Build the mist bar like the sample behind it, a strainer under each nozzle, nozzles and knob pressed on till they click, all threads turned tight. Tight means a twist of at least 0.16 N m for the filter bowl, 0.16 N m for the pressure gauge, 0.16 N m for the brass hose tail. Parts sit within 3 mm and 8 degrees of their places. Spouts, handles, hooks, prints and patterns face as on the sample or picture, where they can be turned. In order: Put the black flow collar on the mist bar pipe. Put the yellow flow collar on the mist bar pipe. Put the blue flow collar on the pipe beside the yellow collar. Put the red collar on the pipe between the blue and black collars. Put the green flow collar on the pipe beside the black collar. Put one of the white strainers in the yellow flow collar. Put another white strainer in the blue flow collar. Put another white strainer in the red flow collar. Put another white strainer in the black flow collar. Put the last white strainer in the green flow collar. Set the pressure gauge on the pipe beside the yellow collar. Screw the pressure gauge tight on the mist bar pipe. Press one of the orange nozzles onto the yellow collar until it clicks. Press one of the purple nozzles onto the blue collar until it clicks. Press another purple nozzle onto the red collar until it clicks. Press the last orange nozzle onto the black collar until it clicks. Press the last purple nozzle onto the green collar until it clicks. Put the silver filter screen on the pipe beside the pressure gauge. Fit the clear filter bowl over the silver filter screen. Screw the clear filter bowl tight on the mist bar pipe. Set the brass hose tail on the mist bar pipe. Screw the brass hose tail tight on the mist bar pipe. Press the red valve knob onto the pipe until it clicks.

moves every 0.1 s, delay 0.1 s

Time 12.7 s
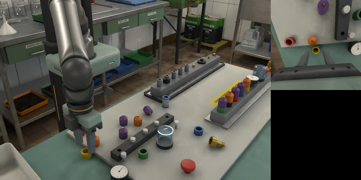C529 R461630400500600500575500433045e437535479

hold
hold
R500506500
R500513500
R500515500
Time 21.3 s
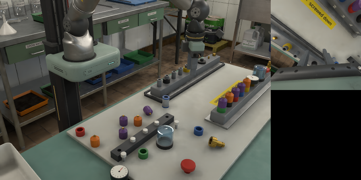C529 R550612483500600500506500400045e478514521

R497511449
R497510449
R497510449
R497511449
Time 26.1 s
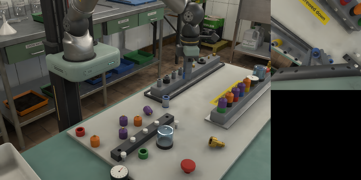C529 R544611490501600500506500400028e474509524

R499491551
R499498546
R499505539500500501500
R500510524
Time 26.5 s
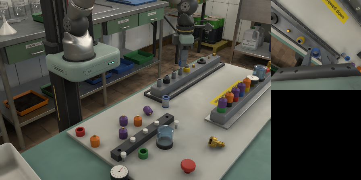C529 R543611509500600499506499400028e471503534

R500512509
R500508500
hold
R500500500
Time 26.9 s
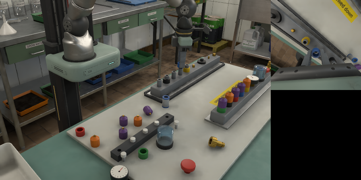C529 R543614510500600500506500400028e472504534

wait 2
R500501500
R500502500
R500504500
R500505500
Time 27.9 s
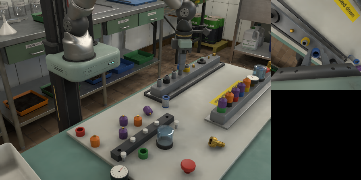C529 R543617510500600500506500400028e474505533

R500506500
R500506500
R500506500
R500505500
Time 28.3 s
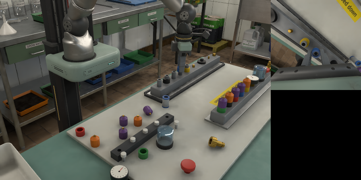C529 R543620510500600500506500400028e475506533

R500505500
R500505500
R500506500
R500505500
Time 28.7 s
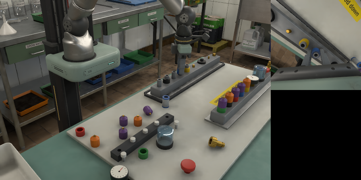C529 R543622510500600500506500400028e476507532

hold
hold
R500500500500500500517
hold
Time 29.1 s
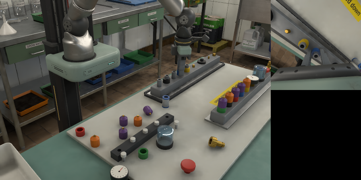C529 R543623510500600500506500400029e476507532

hold
hold
R500499500
R500492500
R499483499
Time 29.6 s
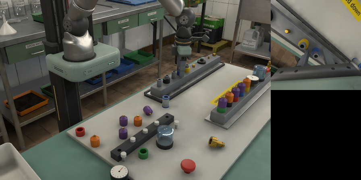C529 R543621510500600500506500400045e476507532

R493473493
R485467486
R474475476
R465488468
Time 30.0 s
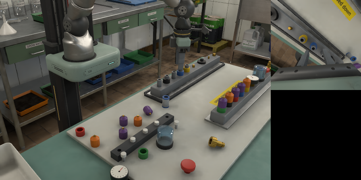C529 R537609504500600500506500400045e467501533

R461499463
R460505462
R460508463
R461508463
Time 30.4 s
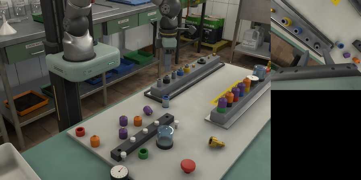C529 R522610489500600500506500400045e459499529

R461508463
R460508462
R460508462
R461508463
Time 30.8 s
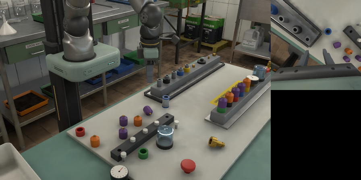C529 R505614472500600500506500400045e454500522

R461508463
R460508463
R460508463
R461508463
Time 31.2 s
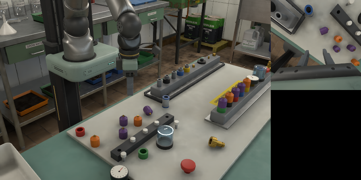C529 R487617455500600500506500400045e448503514

R461508462
R460508463
R460508463
R461508463
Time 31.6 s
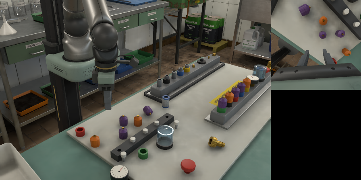C529 R468621436500600500506500400045e442508504

R464509465
R468510469e490516480
R478511479e494513485
R489511490e497509491
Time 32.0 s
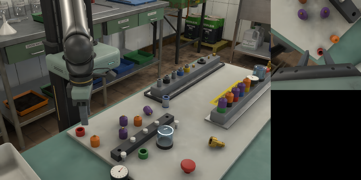C529 R454626422500600500506500400045e438515495

R496506497e499504496
Re500501499
hold
R500500500
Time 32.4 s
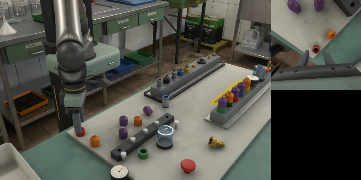C529 R453627422500600500506500400045e437516494

R500501500
R500506500
R500513500
R500515500500500499500
R500513500
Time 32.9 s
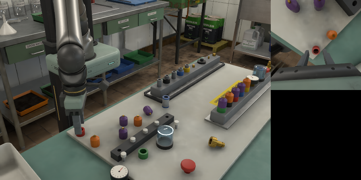C529 R453632422500600500506500400045e437518492

R500507500
hold
hold
R500500500500500500460
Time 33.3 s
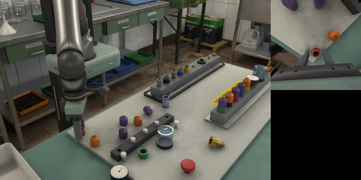C529 R453634422501600500506500400045e437519491

R500500500500500500460
R500500500500500500463
hold
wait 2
R500492500
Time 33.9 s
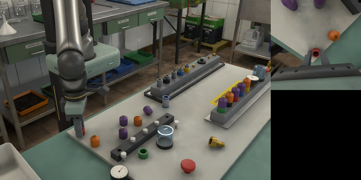C529 R453634422501600500506500400028e437519491

R502483502
R510475509
R520471518
R530475528
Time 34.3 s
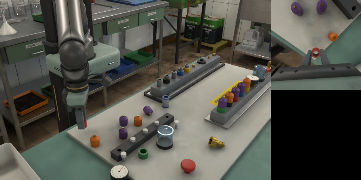C529 R458624426501600499506499400028e438513497

R537484535
R540490537
R540492537
R540492537501500500500
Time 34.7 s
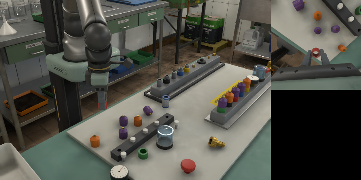C529 R474618442501600499506499400028e445505509

R540492537
R539492537
R540493537
R540493537
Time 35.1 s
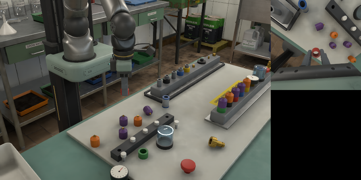C529 R492615459500600500505500400028e450501518

R540492537
R540492537500500500500
R540492537
R540492537
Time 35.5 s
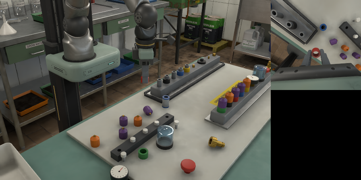C529 R509611476500600500505500400028e455499526

R540492537
R540494537
R539496536
R537501534
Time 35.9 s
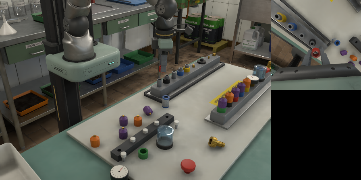C529 R529608494500600500505500400028e461500531

R532508529
R519513517
R506513506
R500508501
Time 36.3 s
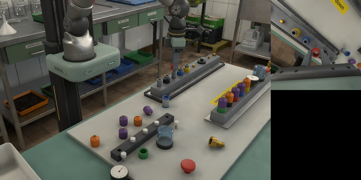C529 R535613501500600500505500400028e468502532

hold
hold
hold
R500501499
R500502499
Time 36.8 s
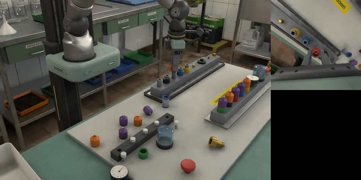C529 R535614501500600500505500400028e468503531

R499503499
R499504500
R500505500
R500506500
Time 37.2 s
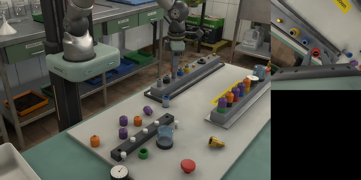C529 R535616501500600500505500400028e469503531

R500506500
R500506500
R500506500
R500505500
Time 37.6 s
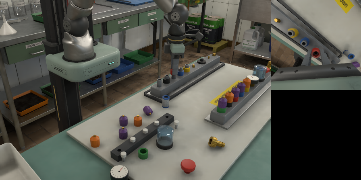C529 R535618501500600500505500400028e470504530

R500505500
R500506500
R500506500
R500505500
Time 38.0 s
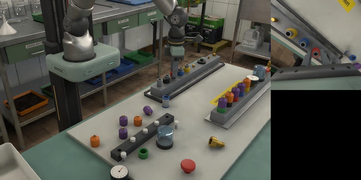C529 R535621501500600500505500400028e471505529

R500505500
R500505500
hold
hold
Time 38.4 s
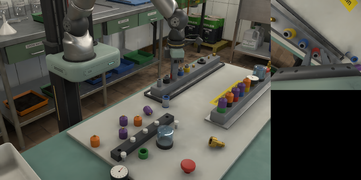C529 R535622501500600500505500400028e472506529

R500500500500500500517
hold
hold
hold
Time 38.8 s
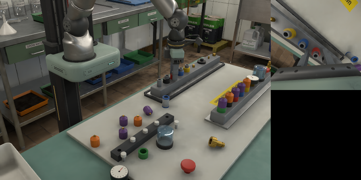C529 R535622501500600500505500400045e472506529

hold
R500494500
R500485500
R498475494
R495467484
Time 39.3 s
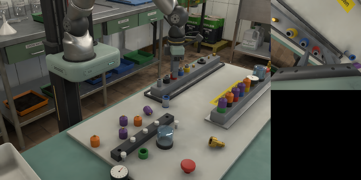C529 R535614499500600500506500400045e469504530

R490472470500501500500
R485484457500502500500
R483496450500502501500
R483503449500502501500
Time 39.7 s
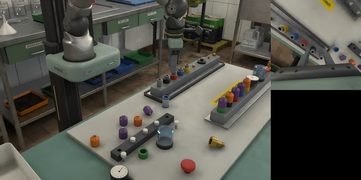C529 R529608482500600500503500400045e465503526

R484506450500502500500
R483507449500502500500
R483508449500502500500
R483508449500502500500
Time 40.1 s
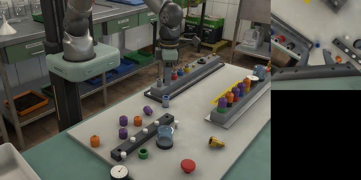C529 R522612457500600501500501400045e465510514

R483507449499502500500
R483507450499502500500
R483507450500502500500
R483507449500502500500
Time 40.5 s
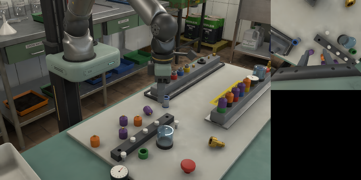C529 R515614437500600501497501400045e464519502

R483507449499502500500
R483508449499502500500
R483508450500502500500
R483509450500502500500
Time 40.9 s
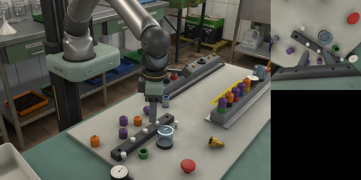C529 R508617414499600501494501400045e464534488

R485513454
R488519461499501500500
R492520474
R497516489
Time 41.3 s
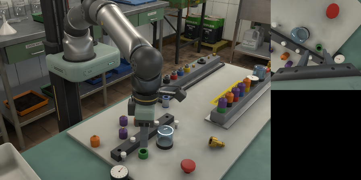C529 R503626397499600501493501400045e464555478

R500509497
hold
hold
hold
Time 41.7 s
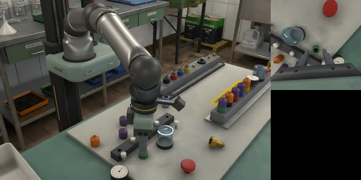C529 R503627397499600500493500400045e464556477

hold
R500507500
R500514501500500499500
R500516500
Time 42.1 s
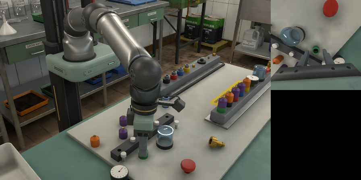C529 R503630397500600500493500400045e464557477

R500511500
R500507500
hold
hold
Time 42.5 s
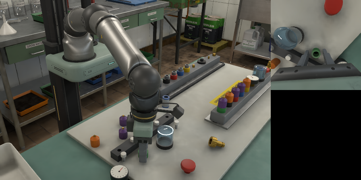C529 R503634397500600500493500400045e464558477

hold
R500500500500500500460
R500500500500500500460
R500500500500500500472
hold
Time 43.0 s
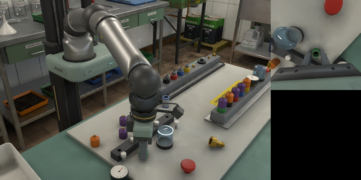C529 R503634397500600500493500400028e464558477

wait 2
R500492500
R500483502
R502471509
R504464519500499500500
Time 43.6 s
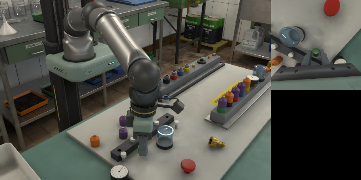C529 R503627399500600500493500400028e463552479

R507467533500498500500
R509477544500498500500
R511487550500498501500
R511493552501498501500
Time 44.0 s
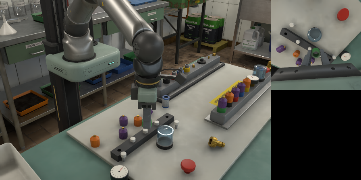C529 R507615419500600499496499400028e462529491

R511495553501497500500
R511496553
R512496553501497500500
R511496553501497500500
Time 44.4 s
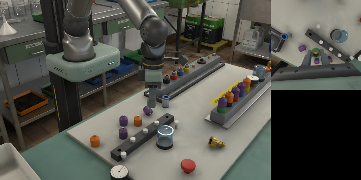C529 R511614440500600500500500400028e461515504

R511496553500498500500
R511496552500498500500
R511496552501497501500
R511496551
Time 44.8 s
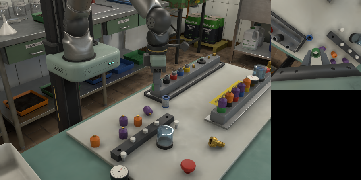C529 R516612466500600500504500400028e460506517

R511497549500498500500
R509500543
R506504528
R504507514501500500500
